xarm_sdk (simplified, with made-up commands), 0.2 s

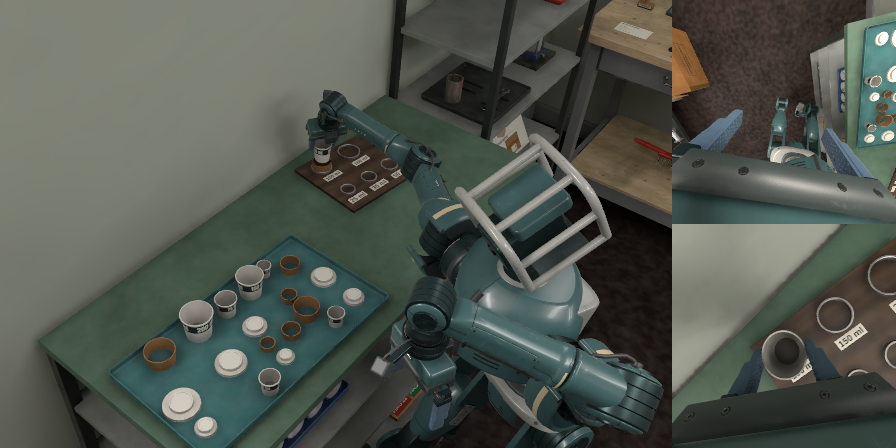R 38 -876 103, -5 -42 -90, -99 12 0, 56. L 377 176 428, 0 0 -100, 0 -100 0, 110. Base. Camera 820 736 1422, -34 -66 -67, -90 44 2
right.set_servo_cartesian([37.9, -876.0, 102.8, -179.9, -25.2, -97.0])
right.set_gripper_position(433)
left.set_servo_cartesian([377.5, 175.8, 428.3, 180.0, -0.1, 0.0])
left.set_gripper_position(850)
base.move(0.0, 0.0, 0.0)

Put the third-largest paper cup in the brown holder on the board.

right.set_servo_cartesian([38.9, -875.9, 87.8, -179.9, -25.2, -97.1])
right.set_gripper_position(430)
left.set_servo_cartesian([377.5, 175.8, 428.2, 180.0, -0.1, 0.0])
base.move(-0.3, 0.0, 0.0)
